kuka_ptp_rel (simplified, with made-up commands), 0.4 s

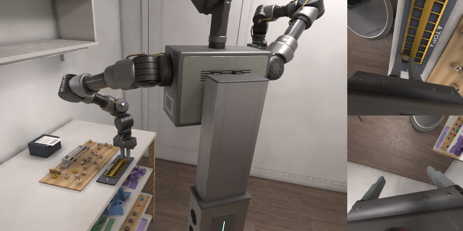R joints -18 135 23 113 -70 38 136, 419 -447 491, 0 0 -100, 0 100 0, 110. L joints 65 51 -114 119 -56 -34 120, 315 324 35, 0 0 -100, 52 86 0, 17. Torso joints 866. Base. Camera -763 423 742, 87 -29 -39, -29 -95 4

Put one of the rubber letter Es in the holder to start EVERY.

L: PTP_REL {A1 -0.55, A2 -0.10, A3 0.06, A4 -0.67, A5 0.59, A6 -0.11, A7 -0.72}
L: GRIP(13.8)
